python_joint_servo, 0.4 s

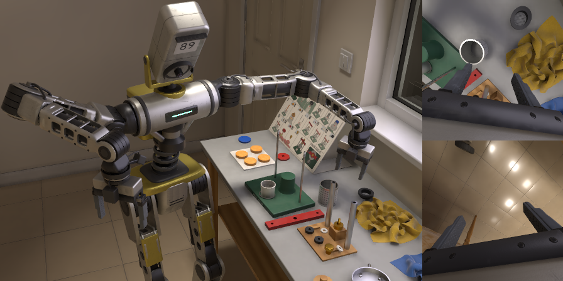R joints -16 125 19 113 -59 77 -95, 370 -335 321, 0 1 -100, 81 58 0, 110. L joints 83 77 -90 83 -92 91 116, 392 507 169, -14 3 -99, 93 36 -12, 76. Torso joints 466. Base. Camera 1298 -683 1074, -73 49 -48, 56 83 -1
right.servo_j([-0.282, 2.174, 0.331, 1.971, -1.029, 1.349, -1.666])
right.gripper.move(0.110)
left.servo_j([1.449, 1.351, -1.569, 1.448, -1.600, 1.590, 2.033])
left.gripper.move(0.076)
torso.move(0.466)
base.move(0.000, 0.000, 0.000)

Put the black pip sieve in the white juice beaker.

right.servo_j([-0.283, 2.175, 0.332, 1.970, -1.028, 1.349, -1.666])
left.servo_j([1.285, 1.332, -1.596, 1.165, -1.547, 1.331, 2.286])
